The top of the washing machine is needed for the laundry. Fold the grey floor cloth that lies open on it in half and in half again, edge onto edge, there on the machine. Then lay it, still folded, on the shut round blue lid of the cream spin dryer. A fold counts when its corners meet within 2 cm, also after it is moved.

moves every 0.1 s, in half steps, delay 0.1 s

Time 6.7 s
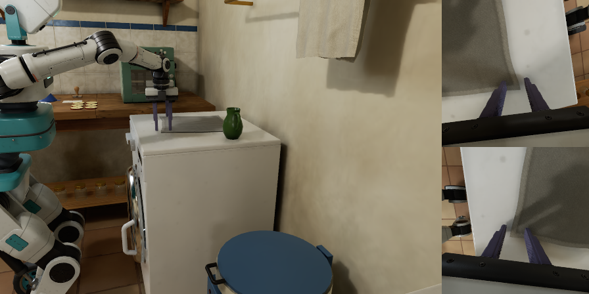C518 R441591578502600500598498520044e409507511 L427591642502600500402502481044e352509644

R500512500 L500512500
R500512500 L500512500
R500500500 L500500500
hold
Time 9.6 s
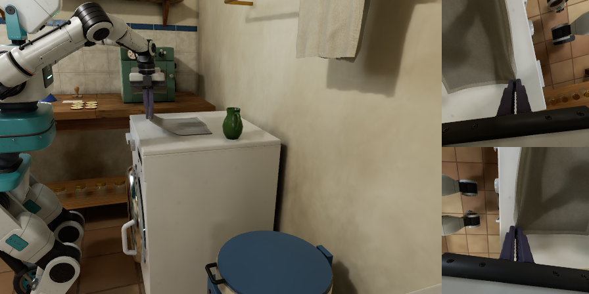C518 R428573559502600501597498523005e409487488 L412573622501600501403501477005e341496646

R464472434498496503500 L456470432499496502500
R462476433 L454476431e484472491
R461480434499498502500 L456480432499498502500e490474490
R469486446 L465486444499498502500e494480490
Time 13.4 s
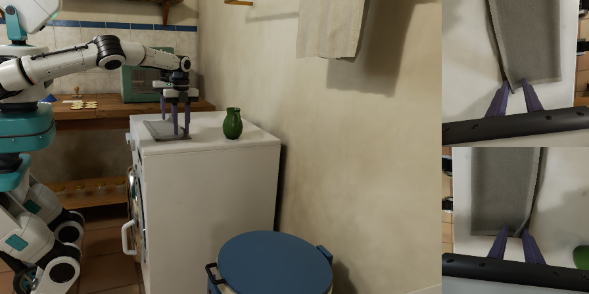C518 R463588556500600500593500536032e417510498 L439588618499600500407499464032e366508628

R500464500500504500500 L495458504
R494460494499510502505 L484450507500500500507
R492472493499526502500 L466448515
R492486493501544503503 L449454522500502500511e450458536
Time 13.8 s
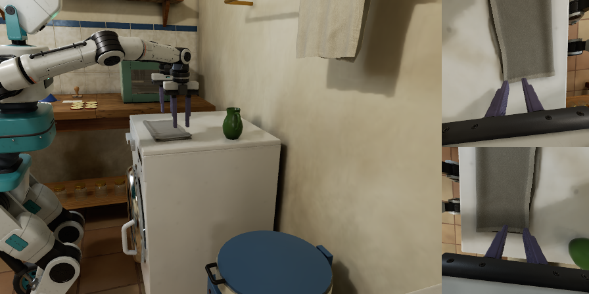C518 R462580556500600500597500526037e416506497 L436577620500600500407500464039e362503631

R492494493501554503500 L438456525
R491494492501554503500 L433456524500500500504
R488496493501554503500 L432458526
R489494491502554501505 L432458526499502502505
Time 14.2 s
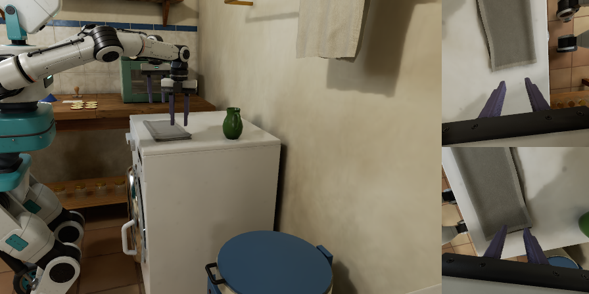C518 R460578554498600502599502486040e416503494 L422567625501600500406501465047e348495641

R489496491502554501500 L432456526
R489496491501554503500 L432456526499500502504
R490498494501554503500 L432456526e436484524
R490500494501554503505 L432458526501502503504
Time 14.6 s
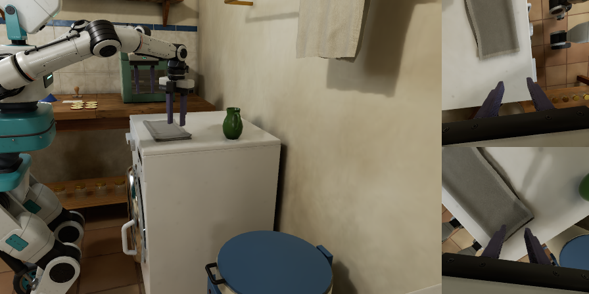C518 R458578553498600503585504447045e415500490 L407558631501600500406501465056e333492648

R491500492501554503500e503496483 L432458523
R492502493501554503500e507504479 L433458524
R492508493501554503500e505502482 L432456526
R492516493501552503500 L435458525
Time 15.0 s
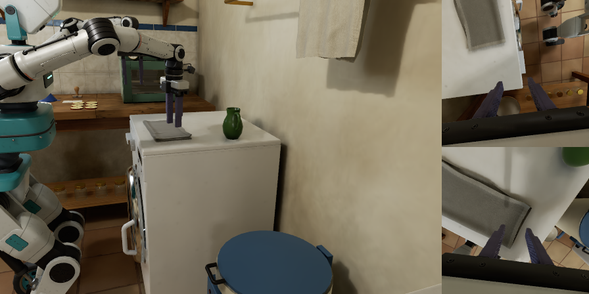C518 R456578551497600505557506418050e416499486 L392548637500600500406500466060e319492652

R495516497499542502500 L447466521
R500514500500530500500 L462476515
R500508500500516500500e504506493 L480488507
R500502500 L495496502
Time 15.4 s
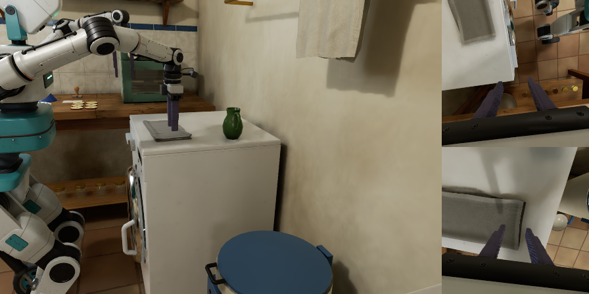C518 R455581551498600506536506407050e416499485 L384543640500600500406500466060e312493654

hold
hold
R503522502
R507542504
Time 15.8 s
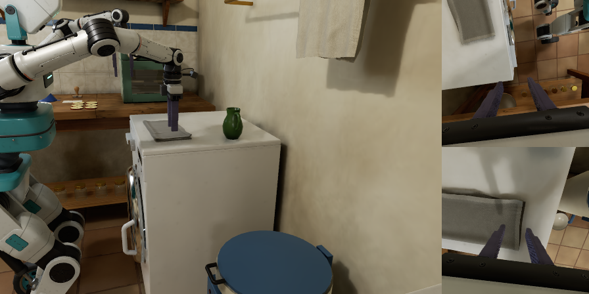C518 R455583551498600506536506407050e417501485 L384543640500600500406500466060e312493654

R508544502
R505534503
R502524501
R500518500500500500483
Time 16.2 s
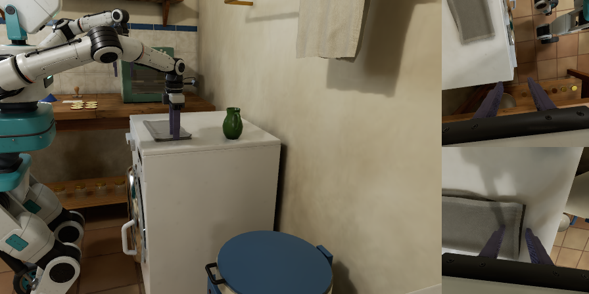C518 R456591552498600506536506407050e418505487 L384543640500600500406500466060e312493654

R500510500
R499504502500500500467
R499504502
R499506502500500500490
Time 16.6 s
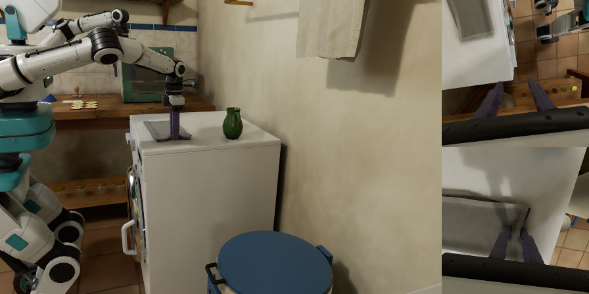C518 R456591552498600506536507407018e418505487 L384543640500600500406500466060e312493654

R499506502498500499491
R499506502498500499491
R498506503500500500491
hold
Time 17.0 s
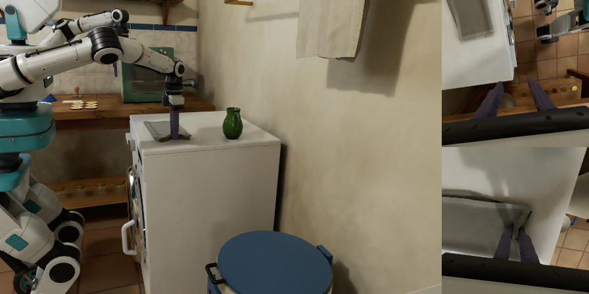C518 R456591553498600506535507407012e418505487 L384543640500600500406500466060e312493654

R499506502499500502494
R498506503499500502494
R498506503500498500494
R497504505
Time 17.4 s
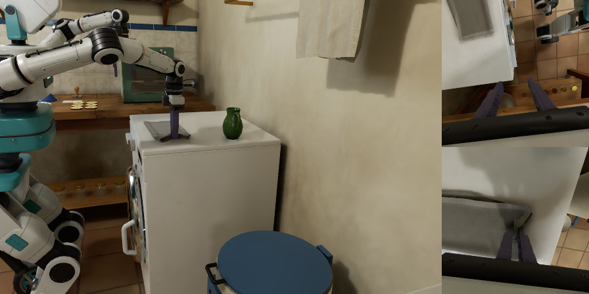C518 R456591553498600506536507407009e418505488 L384543640500600500406500466060e312493654

R495488509500500500495
R493468517500500500495
R490440526501500498500
R486422538504500497500
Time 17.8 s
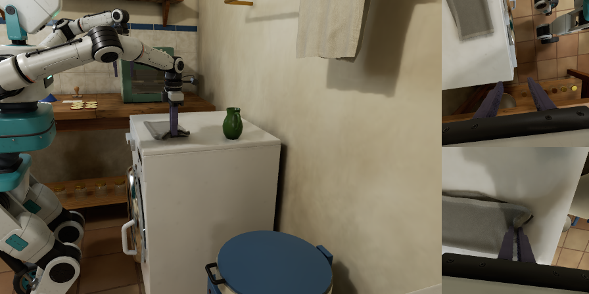C518 R455584557498600507536507407008e417502489 L384543640500600500406500466060e312493654

R479424550504500497500
R475432561506500497500
R472442569507500495500
R471450571507500495500
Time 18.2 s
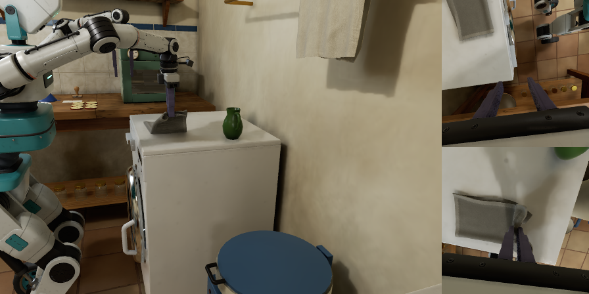C518 R449569569501599511536510407008e412497496 L384543640500600500406500466060e312493654

R477460561506500497500
R484472544
R492486523503500499500
hold
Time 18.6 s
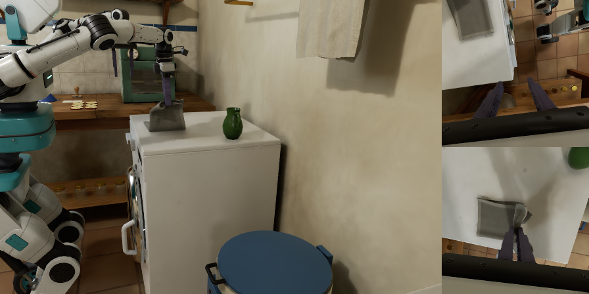C518 R446563579503599513536511407008e409496503 L384543640500600500406500466060e312493654

hold
hold
hold
hold
R494508515504500497500
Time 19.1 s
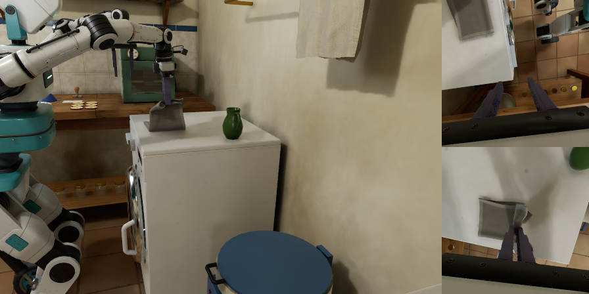C518 R446563579503599514536512408008e409496503 L384543640500600500406500466060e312493654

R488516534505500496500e491500516
R478524552507500492500e486500529
R473528565509500492500
R473536565509500492500
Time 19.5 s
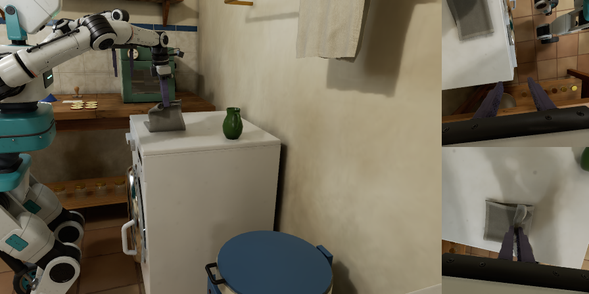C518 R441568589508598518537514408008e406497508 L384543640500600500406500466060e312493654

R477540558508500493500
R482540547505500496500
R486538538
R487542532
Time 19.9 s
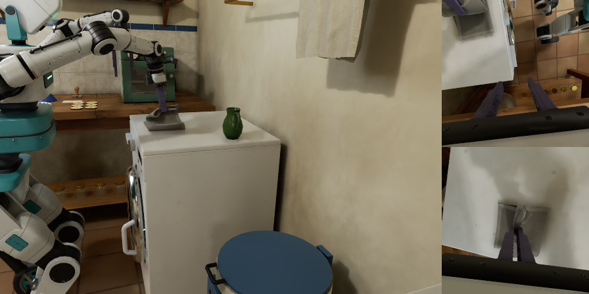C518 R437576600511597522537516409008e404502516 L384543640500600500406500466060e312493654

R490542526
R494534519
R495522513500500500528e502524508
R499510506
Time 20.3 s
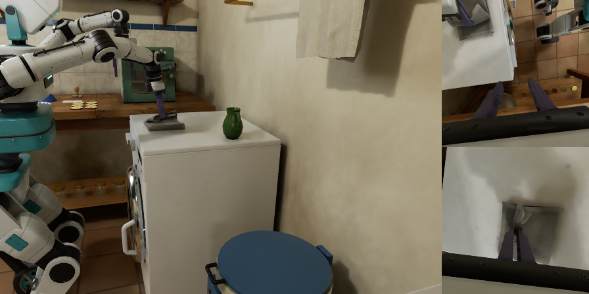C518 R435584605511597522537516409008e403508520 L384543640500600500406500466060e312493654

hold
R500500500
hold
hold
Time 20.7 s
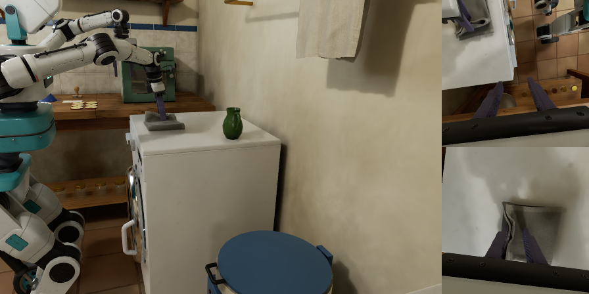C518 R435584605511597522537516409036e403508520 L384543640500600500406500466060e312493654

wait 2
R500498500
R498488503
R499474506501500498503
R500460504
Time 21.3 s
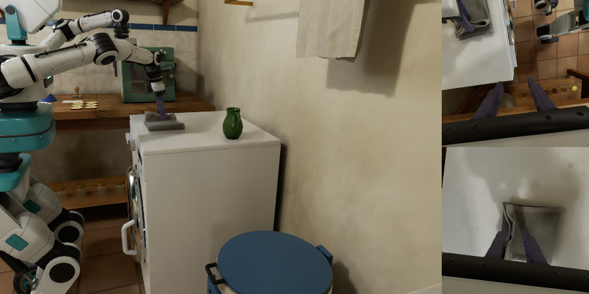C518 R435582605511597522537516409036e403507520 L384543640500600500406500466060e312493654

R503454499500500496510
R507466488502502480500
R514482476504504464508
R519492462508506454500e495428451
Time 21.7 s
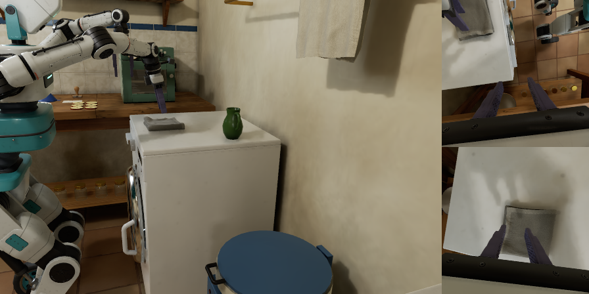C518 R436574604522595523538513408054e401497516 L384543640500600500406500466060e312493654

R523496455510506450506e494442458
R521502454508504449500e487456474
R519508458507506451500e482472495
R511514472506506457500e489496512
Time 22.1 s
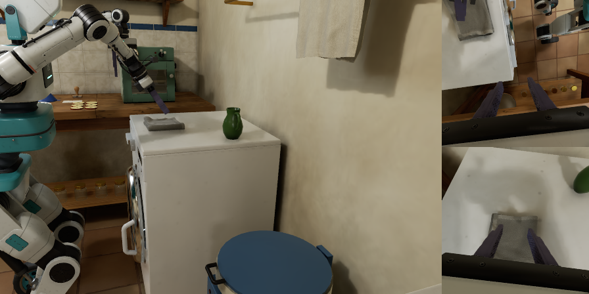C518 R441574595556578527538505407060e399487510 L384543640500600500406500466060e312493654

R504520489504504468500e497518521
R503516499504502481500e502520517
Re502510508
R500500500
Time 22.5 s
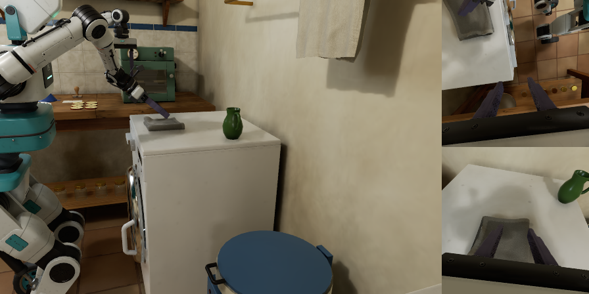C518 R442577592571564528536501407060e399490513 L384543640500600500406500466060e312493654

hold
hold
R501516498e511516501
R500538496e524536502
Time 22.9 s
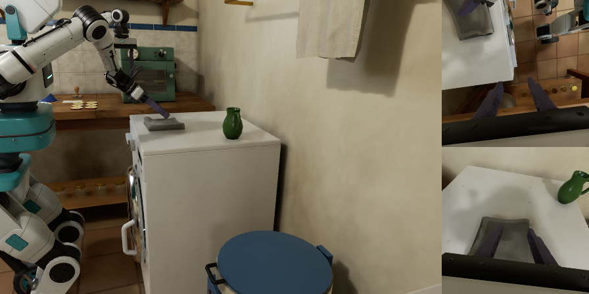C518 R442577592571565528536500407060e399490513 L384543640500600500406500466060e312493654

R501546498e530546501
R501540498e528548500
R501530498e522540498
R500522500501500498490e515528497
